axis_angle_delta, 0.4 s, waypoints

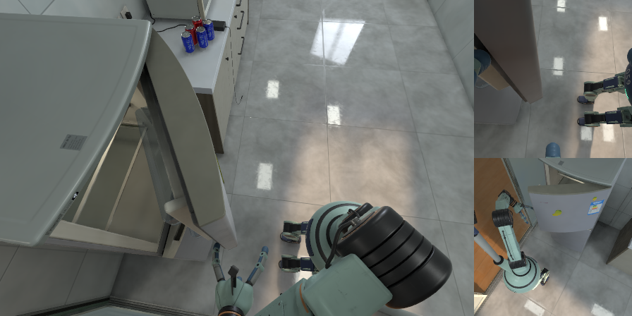R 339 134 1132, 2 -74 -67, -90 28 -34, 141, tips 0 -72 149, 71 41 147, -71 41 147. Camera 317 145 1810, 10 -44 -89, -99 -14 -4

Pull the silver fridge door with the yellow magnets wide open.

position: -8.7 -6.4 0.9; rotation: 0.14 0.94 -0.30 7.7; gripper: 14.2; thumb: 0.0 -1.6 -0.5; index: 0.0 0.0 0.0; middle: 0.0 0.0 0.0
